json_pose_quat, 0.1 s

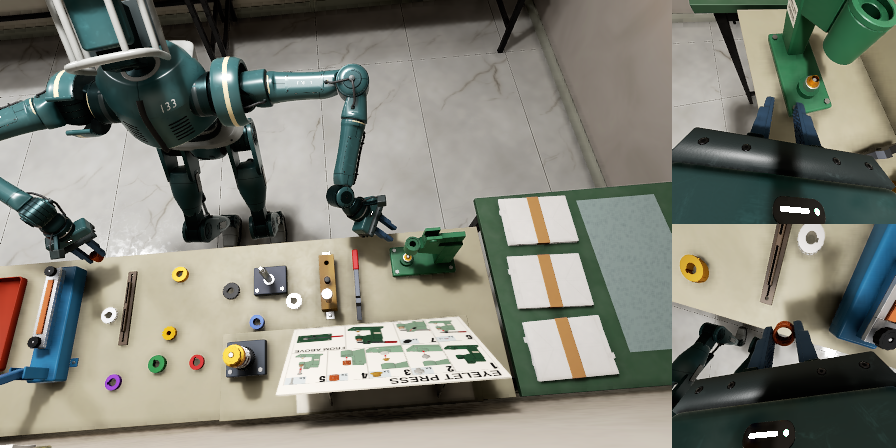R 414 -242 119, 23 13 -97, 50 -87 0, 27. L 392 624 83, 29 67 -68, 92 -39 0, 28. Base. Camera 816 489 1159, -40 -2 -92, 6 100 -5
{"right": {"position": [0.414, -0.242, 0.119], "rotation": [0.034, -0.957, -0.257, -0.127], "gripper": 0.027}, "left": {"position": [0.392, 0.624, 0.083], "rotation": [0.220, -0.764, -0.507, -0.333], "gripper": 0.028}, "base": [0.000, 0.000, 0.000]}

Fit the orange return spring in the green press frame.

{"right": {"position": [0.413, -0.242, 0.121], "rotation": [0.034, -0.957, -0.258, -0.127], "gripper": 0.022}}
